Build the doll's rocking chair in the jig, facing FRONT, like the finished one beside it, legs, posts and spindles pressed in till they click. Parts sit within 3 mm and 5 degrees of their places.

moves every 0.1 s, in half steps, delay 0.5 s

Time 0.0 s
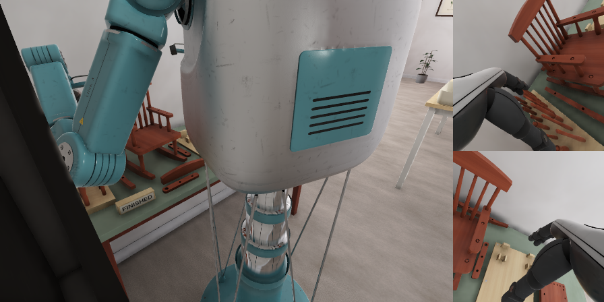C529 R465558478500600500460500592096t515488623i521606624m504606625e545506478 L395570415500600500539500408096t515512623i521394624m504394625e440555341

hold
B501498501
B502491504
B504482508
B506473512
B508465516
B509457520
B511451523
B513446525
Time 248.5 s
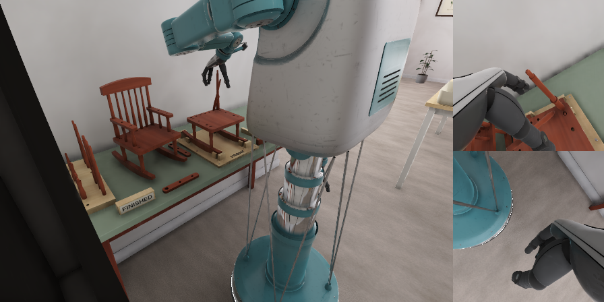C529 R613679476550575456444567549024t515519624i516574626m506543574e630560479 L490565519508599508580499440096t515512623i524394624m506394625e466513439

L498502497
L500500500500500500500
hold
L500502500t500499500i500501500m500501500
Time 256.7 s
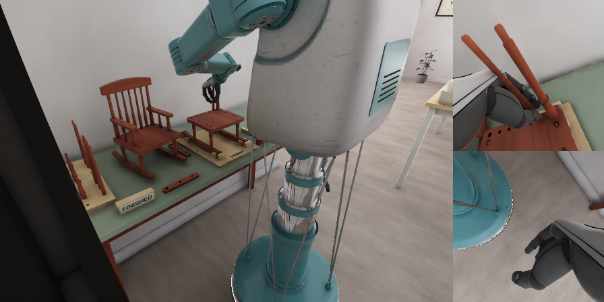C529 R613679476550575456444567549024t515519624i516574626m506543574e630560479 L485586527511597523585503447003t515462624i524447626m506442625e472525437

L499512498
Lt501491497i499505498m500505498
Lt500497499i500502499m500502499
L500508500t500501500i500499500m500499500
Lt500501500i499498500m500498500e502496503
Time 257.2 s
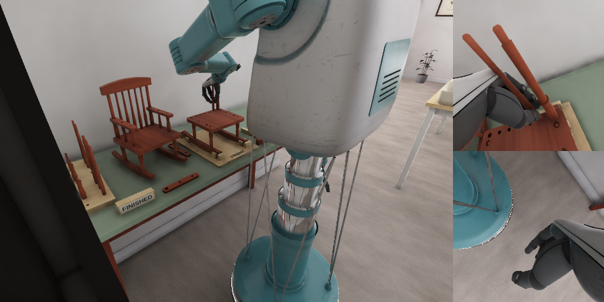C529 R613679476550575456444567549024t515519624i516574626m506543574e630560479 L485586527511597522585502447003t515462624i524447626m506442625e472525438

Lt500502500i500498500m500497500
Lt500502500i499498500m500497500
Lt500506500i500493500m500494501
Lt500508500i499486499m500492501
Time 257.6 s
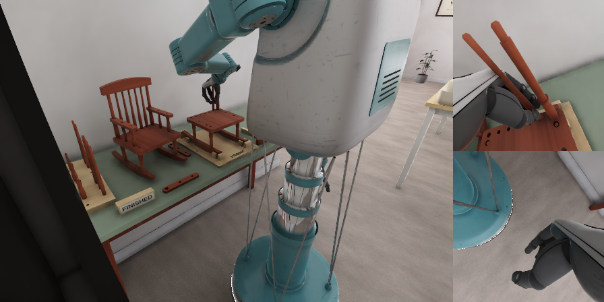C529 R613679476550575456444567549024t515519624i516574626m506543574e630560479 L485587527511597522585502447004t515463624i525447626m506442624e472525438

hold
Li500494500m501498500
hold
hold
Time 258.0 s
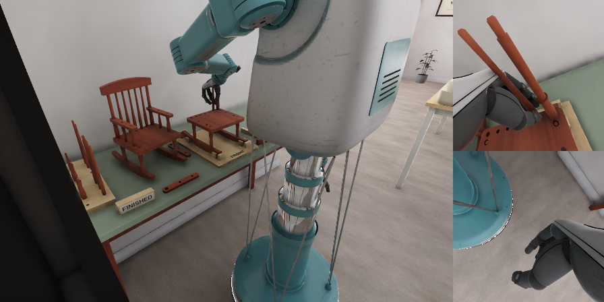C529 R613679476550575456444567549024t515519624i516574626m506543574e629560479 L485588527511597522585502448009t515466624i524444626m506439624e472525438

L499498498i500501500m500501500
L495484489497500502500
L489466479492500503500
L486450475489500505500
L484438479489498505500
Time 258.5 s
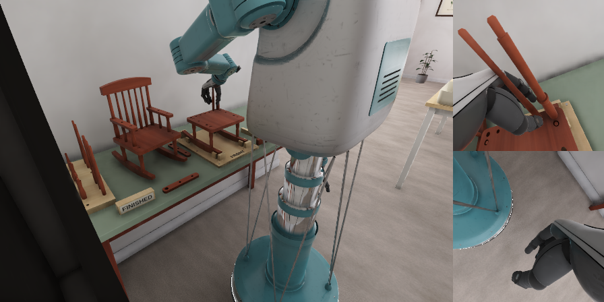C529 R613679476550575456444567549024t515519624i516574626m506543574e629560479 L485588527511597522585502447026t515473624i524432626m507432625e472525438

L488424489489498505500e480456506
L492412498491500504500e484446513
L500406507491500504500e495440522
L504406514487500506500e512446530
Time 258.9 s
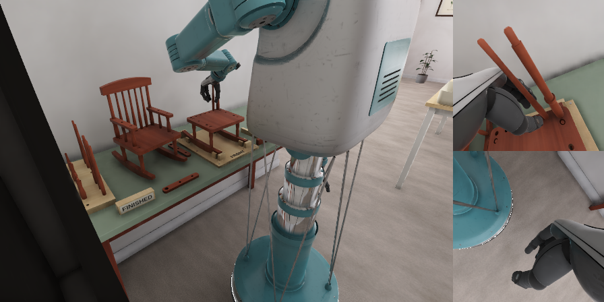C529 R613679476550575456444567549024t515519624i516574626m506543574e629560479 L483583524509598519585502447025t515473624i524433626m507433625e470523437

L510412522485500507500e528446539
L507424529484500508500
L496442531487500506500
L489458531
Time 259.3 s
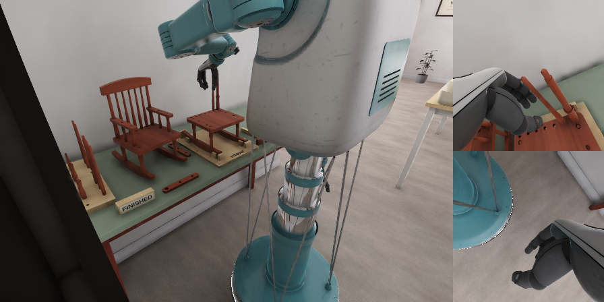C529 R613679476550575456444567549024t515519624i516574626m506543574e630560479 L481566522506599512585501448025t515473624i524433626m507433625e465515438

L490478518
hold
L498500501
hold
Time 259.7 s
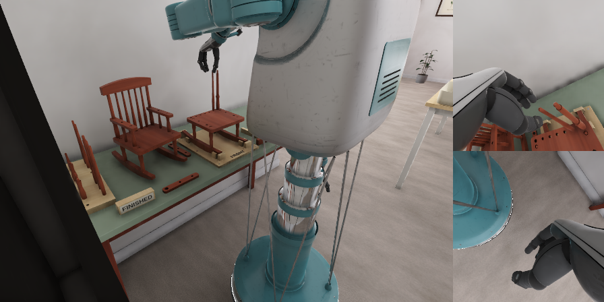C529 R613679476550575456444567549024t515519624i516574626m506543574e630560479 L482549527501600502585500448025t515473624i524433626m507433625e470503445

hold
L499510503
L500520504
L500520504
L501514502
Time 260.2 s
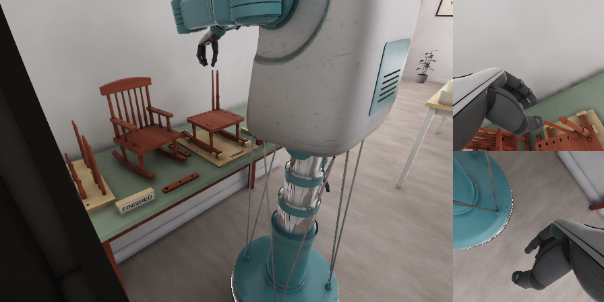C529 R613679476550575456444567549024t515519624i516574626m506543574e630560479 L481545530500600500585500448025t515473624i524433626m507433625e474499448

L500512500
L500510500
L498512501498500501500
L497516499
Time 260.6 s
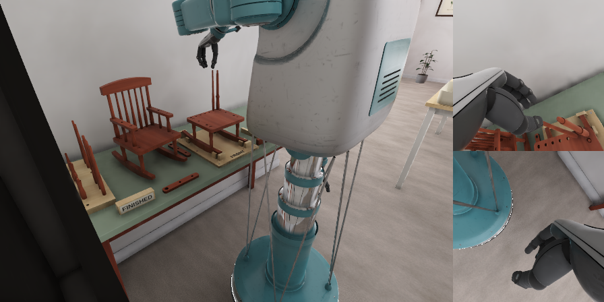C529 R613679476550575456444567549024t515519624i516574626m506543574e630560479 L481548530500600500585500448025t515473624i524433626m507433625e474500449

L497518499
L499520498t500503501
L500524500
L500524500t500505502
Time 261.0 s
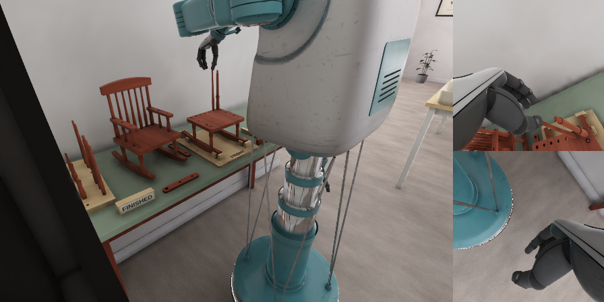C529 R613679476550575456444567549024t515519624i516574626m506543574e630560479 L481549531500600500585500448024t515472624i524433626m507433625e475501449

hold
Lt501507502
hold
Lt501508502
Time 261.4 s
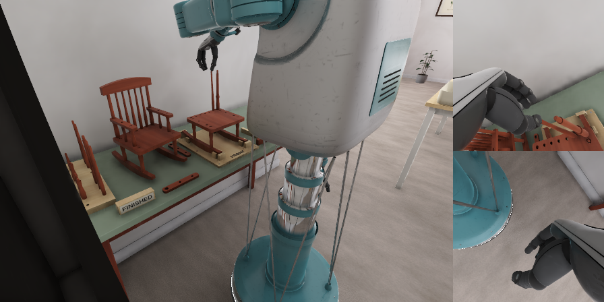C529 R613679476550575456444566549024t515519624i516574626m506543574e629560479 L480550531500600500585500448022t515470624i524433626m507433625e475502449

Lt501509502
L499516498
L499510498t501509501
L499502498
L500494500
L500482500
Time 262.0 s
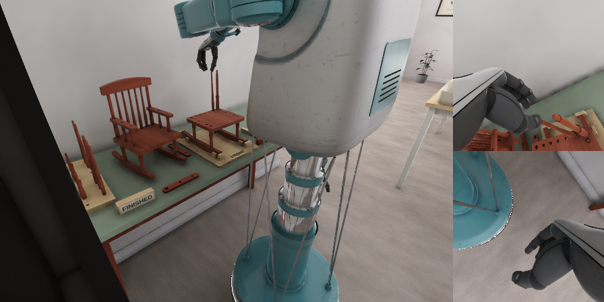C529 R613679475550575456444566550024t515519624i516574626m506543574e629560479 L480550531500600500585500448022t515470624i524433626m507433625e475502449

L502470499t500499500
L500474500t499495500
L500486500t499494499
hold
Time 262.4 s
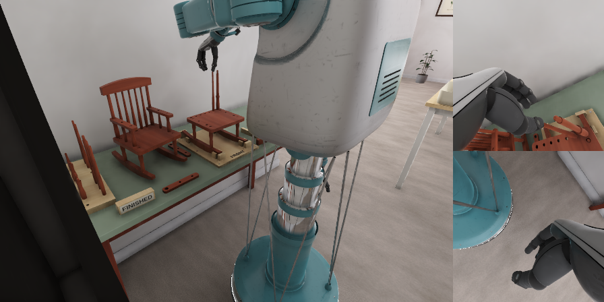C529 R613679476550575456444567549024t515519624i516574626m506543574e630560479 L480550531500600500585500448029t515477625i524433626m507433625e475502449

L500500500
hold
L498502497
L490502473e468492480
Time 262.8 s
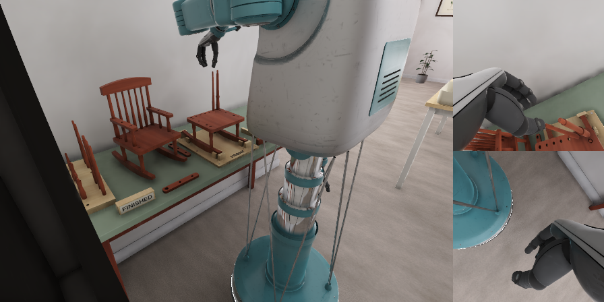C529 R613679476550575456444567549024t515519624i516574626m506543574e630560479 L480546531500600500585500448029t516477625i524433626m507433625e475500449

L479504445502498499500e439482461
L467510419502496499500e423492440
L461516404502492499500e423508429
L461524399502488496500e428518423
L461530399502486496500e437522422
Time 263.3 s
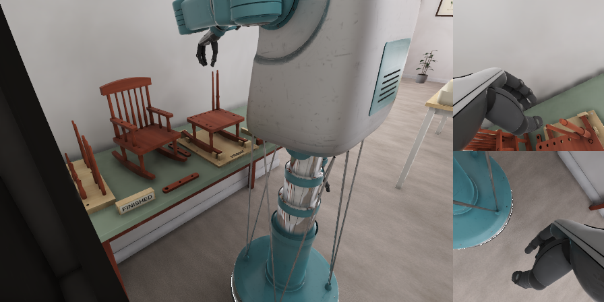C529 R613679476550575456444567549024t515519624i516574626m506543574e630560479 L480545530500600500585500448025t515473624i524433626m507433625e475500449

L462534401503486498500e445524419
L463538402503484498500e453524416
L463540402505482497500e459524415
L461540404505482497500
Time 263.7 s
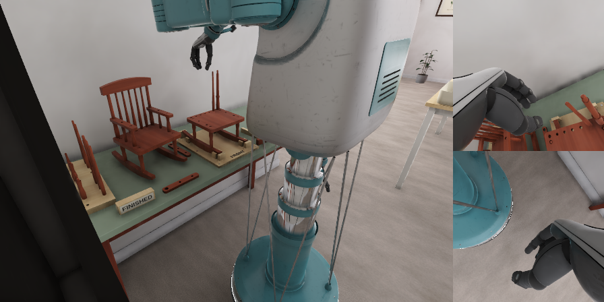C529 R613679476550575456444567549024t515519624i516574626m506543574e630560479 L474547515500600502587501450025t515473624i524433626m507433625e460499438

L460542405505480497500
L458540406505480497500
L458540406506480498500e483514404
L458540406506480498500e490508404
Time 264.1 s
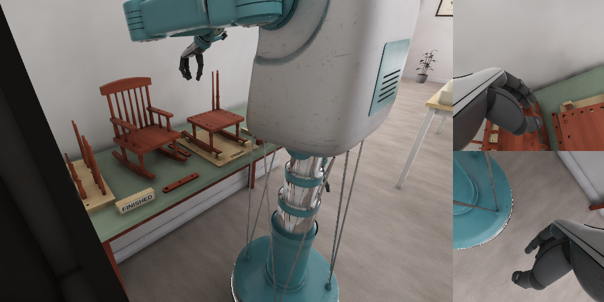C529 R613679476550575456444567549024t515519624i516574626m506543574e630560479 L466554495501600505591501459025t515473624i524433626m507433625e448503421

L456540407506480498500e497512400
L455542408506480498500
L453540409507478500500
L451538410507478500500
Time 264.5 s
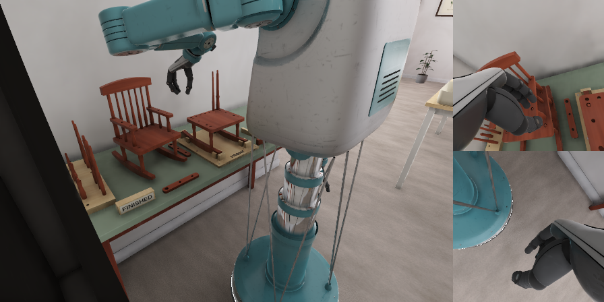C529 R613679476550575456444567549024t515519624i516574626m506543574e630560479 L458562475503599510596500473025t515473624i524433626m507433625e442509401

L450540411507478500500
L450540411507480500500
L450540411507482500500
L448542412507484500500
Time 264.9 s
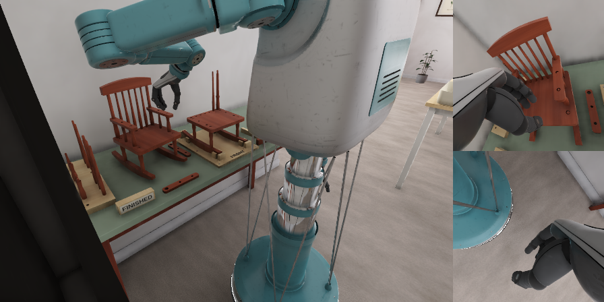C529 R613679476550575456444567549024t515519624i516574626m506543574e630560479 L448571455502599516599500487025t515473624i524433626m507433625e441511380

L448542412506486501500
L446542413504488502500
L446542416503492501500
L444544417503494501500
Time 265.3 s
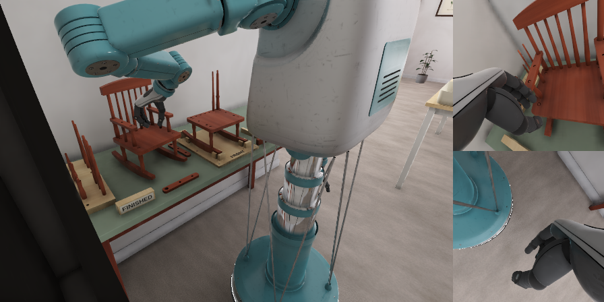C529 R613679476550575456444567549024t515519624i516574626m506543574e630560479 L438579437499598521600500502025t515473624i524433626m507433625e444509360

L440548422
L438552430500494500500
L433558448503492501500e493512514
L433564470503492501500
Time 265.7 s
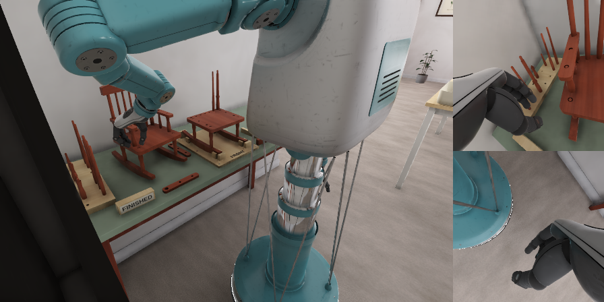C529 R613679476550575456444567549024t515519624i516574626m506543574e630560479 L426588419496597525599501513025t515473624i524433626m507433625e449505347

L440554496504492502500
L460544512503492501500
L480524513
L493508504
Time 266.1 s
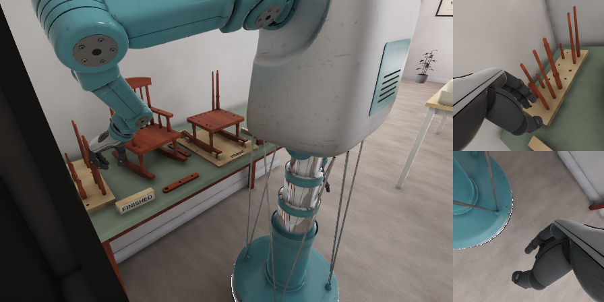C529 R613679476550575456444567549024t515519624i516574626m506543574e630560479 L414598402495596526599500517025t515473624i524433626m507433625e452503342

hold
hold
L501500502
L501508509
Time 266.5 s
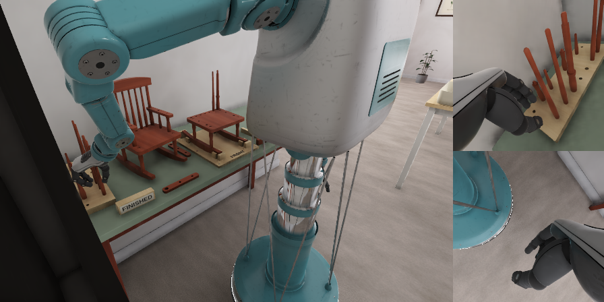C529 R613679476550575456444567549024t515519624i516574626m506543574e630560479 L402610400494596529598500522025t515473624i524433626m507433625e449509349

L500522522498498501500
L498532530
L495534532
L495526525
